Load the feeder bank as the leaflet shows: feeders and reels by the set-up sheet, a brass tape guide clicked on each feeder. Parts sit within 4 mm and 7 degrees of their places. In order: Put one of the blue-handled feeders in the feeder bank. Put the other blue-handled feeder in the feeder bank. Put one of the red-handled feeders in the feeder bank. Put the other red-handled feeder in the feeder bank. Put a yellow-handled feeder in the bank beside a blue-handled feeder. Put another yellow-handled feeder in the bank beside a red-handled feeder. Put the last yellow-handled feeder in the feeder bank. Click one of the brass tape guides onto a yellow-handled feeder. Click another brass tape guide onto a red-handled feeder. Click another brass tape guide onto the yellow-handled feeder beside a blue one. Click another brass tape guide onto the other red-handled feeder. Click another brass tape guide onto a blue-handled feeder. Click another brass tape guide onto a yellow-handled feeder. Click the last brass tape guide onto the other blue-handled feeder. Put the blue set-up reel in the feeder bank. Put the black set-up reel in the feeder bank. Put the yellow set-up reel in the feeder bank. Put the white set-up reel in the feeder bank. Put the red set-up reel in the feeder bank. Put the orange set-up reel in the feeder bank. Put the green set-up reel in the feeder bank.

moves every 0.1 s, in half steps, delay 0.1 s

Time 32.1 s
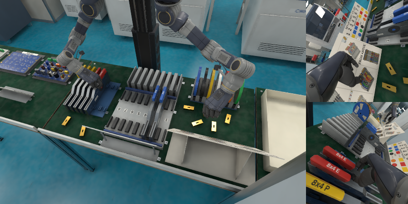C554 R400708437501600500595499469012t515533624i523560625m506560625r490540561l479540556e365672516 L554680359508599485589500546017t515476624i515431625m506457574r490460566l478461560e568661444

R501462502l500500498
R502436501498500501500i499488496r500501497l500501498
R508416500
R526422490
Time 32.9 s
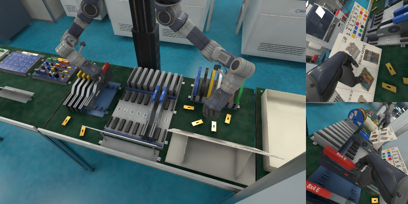C554 R412690430500600500595500469013t515533624i524560625m505560626r490542556l478541551e358667502 L554680359508599485589500546017t515476624i515431625m506457574r490460566l478461560e568661444

R592498453e511500407
R592496451e515496405
R592496451e523492405
R590496451e532490406
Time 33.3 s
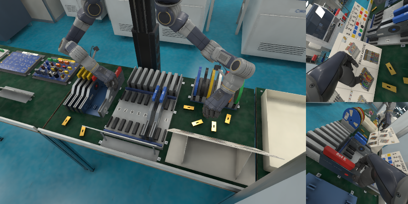C554 R432691419500600500595500470012t515533624i524560625m505560626r490543556l478541551e360667481 L554680359508599485589500546017t515476624i515431625m506457574r490460566l478461560e568661444

R590496451e537486409
R592494451e544482411
R592494451e549480416
R590496451e556478422
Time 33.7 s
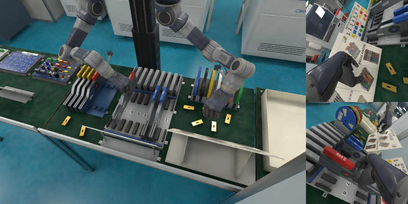C554 R453691408500600501595500470013t515533624i524560625m505560626r490543556l478541551e368664461 L555680359508599485589500546017t515476624i515431625m506457574r490460566l478461560e568661444

R587496450e559476427
R580500454t501523491l500501500e559478440
R567506460e553484454
R540520475e535496479
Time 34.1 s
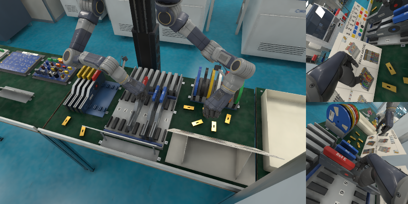C554 R472693398500600501595500470012t514533624i524560625m505560626r490543556l478542551e381660446 L555680359508599485589500546017t515476624i515431625m506457574r490460566l478461560e568661444

R517530486e518508499
R501522496e506508505
Re500502500
hold
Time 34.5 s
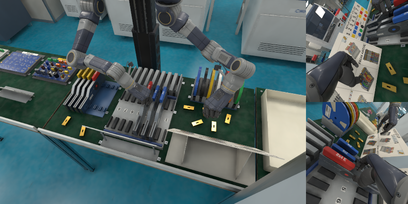C554 R476699395500600500595500469012t514533624i524560625m505560626r490543556l478542551e387661443 L554680359508599485589500546017t515476624i515431625m506457574r490460566l478461560e568661445

hold
hold
hold
hold
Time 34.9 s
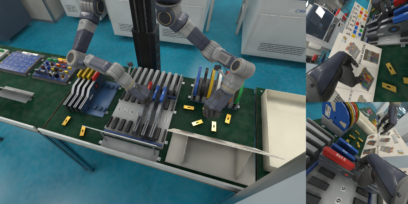C554 R476698395500600500595500469012t514533624i524560625m505560626r490543556l478542551e387661443 L555680359508599485589500546017t515476624i515431625m506457574r490460566l478461560e568661444

hold
hold
R499492504
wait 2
R499492502
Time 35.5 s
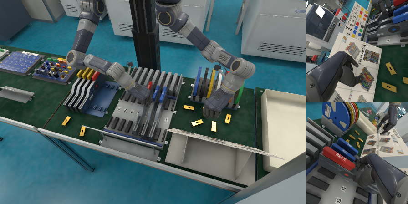C554 R476698395500600500595500469012t514533624i524560625m505560626r490543556l478542551e387661443 L555680359508599485589500546017t515476624i515431625m506457574r490460566l478461560e568661444

hold
hold
R499494502499500498500
R499494502501502496500
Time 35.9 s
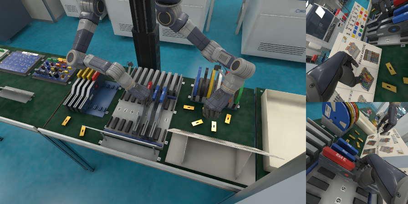C554 R476698395500600500595500469012t514533624i524560625m505560626r490543556l478542551e387661443 L555680359508599485589500546017t515476624i515431625m506457574r490460566l478461560e568661444

R497496505
R497500505499502496500
R499510502
R499516502
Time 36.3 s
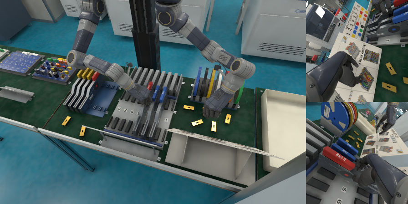C554 R476700395503600500595497468012t514533624i524560625m505560626r490543556l478542551e386662445 L555680359508599485589500546017t515476624i515431625m506457574r490460566l478461560e568661444

R499518504500500500500
R499516502
R497508503
hold
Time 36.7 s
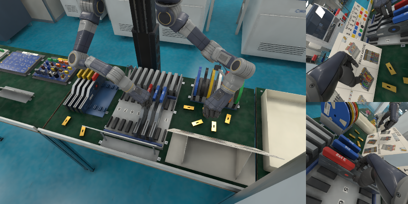C554 R476704395503600500595497468012t514533624i524560625m505560626r490543556l478542551e387664447 L555680359508599485589500546017t515476624i515431625m506457574r490460566l478461560e568661444

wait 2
R499500502t501512497i499494498m500494497
R499496502t499500500i500499500m500499500
R499490502t500499500i500502500m500502500
R499484502t500498500i500503500m500503500
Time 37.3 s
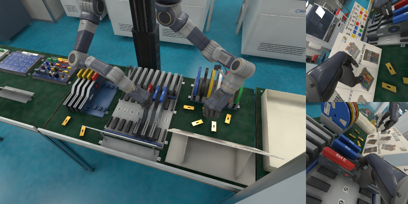C554 R476704395503600500595497468015t514531624i524561626m505561626r490543556l478542551e387665447 L555680359508599485589500546017t515476624i515431625m506457574r490460566l478461560e568661444

R499474502t500497500i500504500m500504500
R495462506e492480488
R483454512t501499500i500502500m500502500r500499502l500499501
R463454522r500498506l501497503
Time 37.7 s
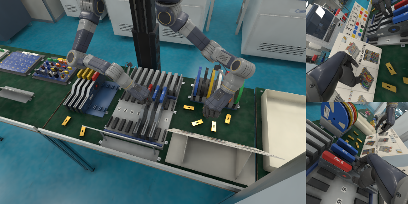C554 R475697396503600500595497468022t513528624i524565626m505565626r490543556l478542551e386662445 L555680359508599485589500546017t515476624i515431625m506457574r490460566l478461560e568661444

R439468533m501500499r500498504l501498506
R421486543r500497504l501499504
R410498549r500498504e442518564
R407500552501500502500l500500502
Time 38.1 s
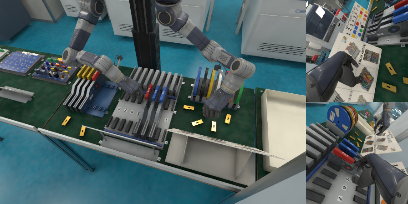C554 R461692403504600499595496468022t514528624i524565626m506565625r490540561l479540556e377663452 L554680359508599485589500546017t515476624i515431625m506457574r490460566l478461560e568661444

R407500552
R409500551r500500502l500500502
R407500552502498501500l500500502e460508581
R407500552r500501501
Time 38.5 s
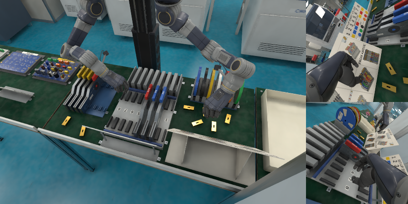C554 R441692413503600499595497468022t514528624i524565626m506565625r490539565l478540558e366668470 L555680359508599485589500546017t515476624i515431625m506457574r490460566l478461560e568661444

R405500550501498504500r500501501
R407500552
R407500552
R407500552e486492584
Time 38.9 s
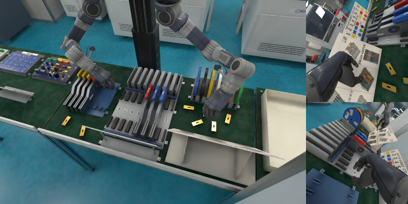C554 R421692424502600499595498468022t514528624i524565626m506565625r490540566l478540559e360669489 L554680359508599485589500546017t515476624i515431625m506457574r490460566l478461560e568661444

R406500550
R406502550
R412506546501498502500
R423512541
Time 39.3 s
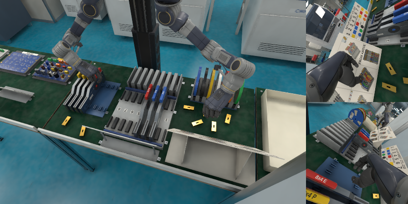C554 R402692435502600499595498468022t514528624i524565626m506565625r490540566l478540559e359668508 L554680359508599485589500546017t515476624i515431625m506457574r490460566l478461560e568661444

R448530529502500501500
R472548517e512504526
R488548508501500502500
R497540503
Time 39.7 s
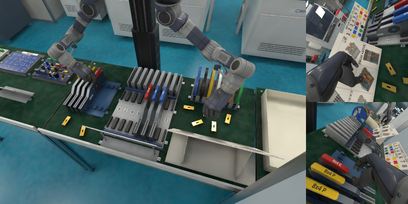C554 R392700440501600500595499469022t514528624i524565626m506565625r490540566l478540559e362668517 L554680359508599485589500546017t515476624i515431625m506457574r490460566l478461560e568661444

R501534502
R501530502
R499518502
hold
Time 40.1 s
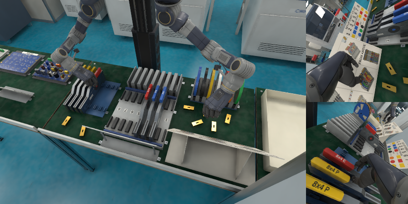C554 R392707440500600500595500469021t514529624i524565626m506565625r490540566l478540559e364670519 L554680359508599485589500546017t515476624i515431625m506457574r490460566l478461560e568661444

Rt501499500
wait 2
Rt501498500
R499500502t500503500i500494500m500495500
R499504502
Ri500494499m500495500
R501502502t501500500i500498499m500499500
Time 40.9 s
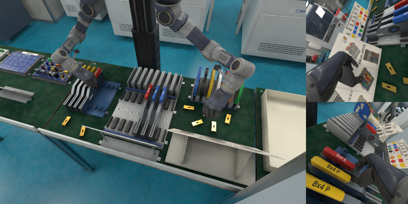C554 R392707440500600500595500469016t515531624i524561626m506561625r490540566l478540559e365671519 L554680359508599485589500546017t515476624i515431625m506457574r490460566l478461560e568661444

Rt501509497i499495498m500496498r500500499l501500499
Rt502518494i498491497m499492496r500500497l501500497
Rt502524491i498489496m499490495
Ri498489496r500500497l501500497
Ri498488496r500500497
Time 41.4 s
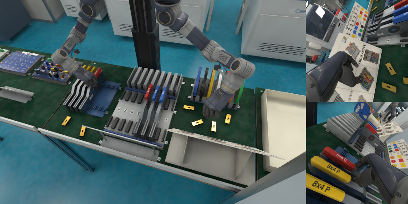C554 R392708440500600500595500469013t515532624i524560625m506560625r490540563l479540557e365671519 L554680359508599485589500546017t515476624i515431625m506457574r490460566l478461560e568661444

Rr500500497l500500498
R501490502r500500497l500500498
R501474502
R500448500r500501497l500501498
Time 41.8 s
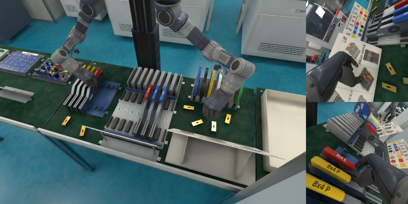C554 R392707440500600500595500469013t515532624i524560625m506560625r490540560l479540554e365671519 L554680359508599485589500546017t515476624i515431625m506457574r490460566l478461560e568661444

R504424501
R517416493
R538432480r499501499l500501498
R558458465e475490441
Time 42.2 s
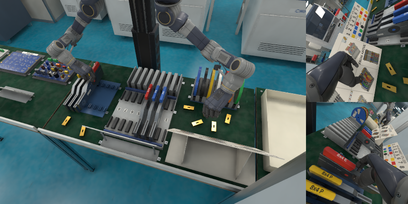C554 R394692438500600500595500469013t515532624i524560625m506560625r490541557l479541552e360668515 L554680359508599485589500546017t515476624i515431625m506457574r490460566l478461560e568661444

R578482453e484496428
R586494446r500501499e493502416
R590498445e500502412
R590498445e505500408
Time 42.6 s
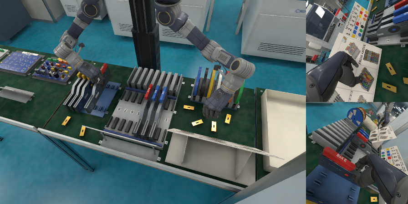C554 R411690427500600500595500469013t515532624i524560625m506560625r490542556l478542551e357667500 L554680359508599485589500546017t515476624i515431625m506457574r490460566l478461560e568661444

R590498447e511496407
R588496446e519494404
R588496446e525490404
R584500447e530488413
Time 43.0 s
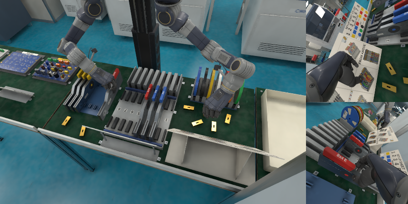C554 R430691415500600501595500469013t515532624i524560625m506560625r490542556l478542551e359666479 L554680359508599485589500546017t515476624i515431625m506457574r490460566l478461560e568661444

R577506451e533490425
R556516464e529496451
R530530480e520508483
R508528493e511512501
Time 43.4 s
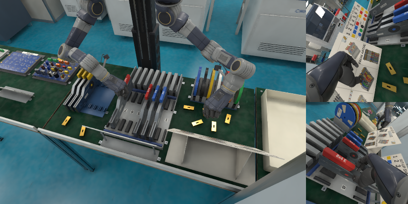C554 R445694406500600501595500469013t515532624i524560625m506560625r490542556l478542551e366664463 L555680358508599485589500546017t515476624i515431625m506457574r490460566l478461560e568661444

R498512501e503506503
Re498500501
hold
hold
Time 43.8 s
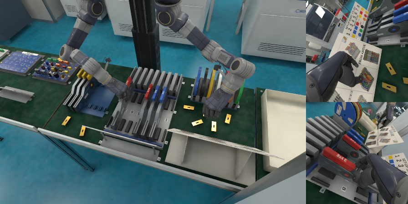C554 R446698405500600500595500469013t515532624i524560625m506560625r490542556l478542551e368666464 L554680359508599485589500546017t515476624i515431625m506457574r490460566l478461560e568661444

hold
R499494502
hold
hold
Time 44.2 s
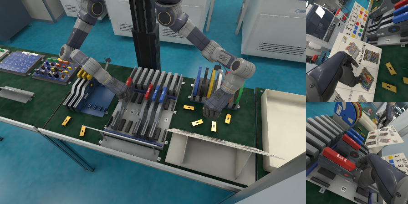C554 R446698405500600500595500469013t515532624i524560625m506560625r490542556l478542551e368666464 L555680359508599485589500546017t515476624i515431625m506457574r490460566l478461560e568661444

R499494502
R499496502498502499500
R499498504497504497500
R499500504495504497500
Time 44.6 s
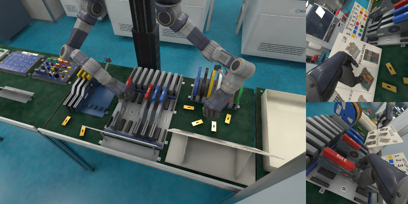C554 R446699405501600499595499468013t515532624i524560625m506560625r490542556l478542551e368667464 L555680359508599485589500546017t515476624i515431625m506457574r490460566l478461560e568661444

R499506502
R499514504
R499520502
R499518502
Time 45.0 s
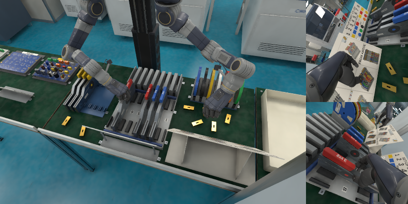C554 R446702405501600497594498467013t515532624i524560625m506560625r490542556l478542551e368669467 L554680359508599485589500546017t515476624i515431625m506457574r490460566l478461560e568661444

R499508502
hold
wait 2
R499500502t502512497i499494498m500495498
R499498502t499500500i500500501m500499500
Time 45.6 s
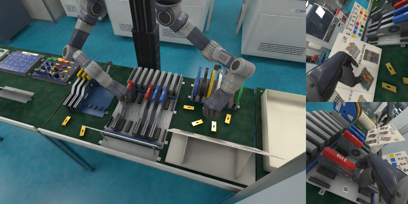C554 R446704405502600497594498467013t515532624i524560625m506560625r490542556l478542551e369670468 L555680359508599485589500546017t515476624i515431625m506457574r490460566l478461560e568661444

R499492502t500499500i500502500m500502500
R497486503t500498500i500503500m500503500
R497474505t500498499
R495462506m500502500
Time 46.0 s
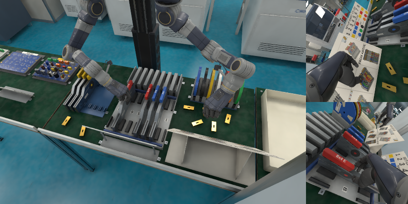C554 R446702405501600497594498467018t514530624i524563626m506563625r490542556l478542551e369669468 L555680359508599485589500546017t515476624i515431625m506457574r490460566l478461560e568661444

R483452512t500499500i500502500r500499502l500499501e481478493
R465454521m500501500r500497503l500498505
R440470537m500501500r500499506l500499504
R421488549502498501500r500500504l501498504
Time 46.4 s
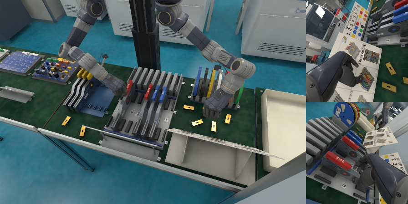C554 R441693408501600497594498467021t514529624i524565626m506565625r490540559l478540554e365666468 L555680359508599485589500546017t515476624i515431625m506457574r490460566l478461560e568661444

R412498554r500500503l501499504
R410500555r500500502l501499504e475502583
R410500555r500500502e478498586
R408500555502498501500r500500502
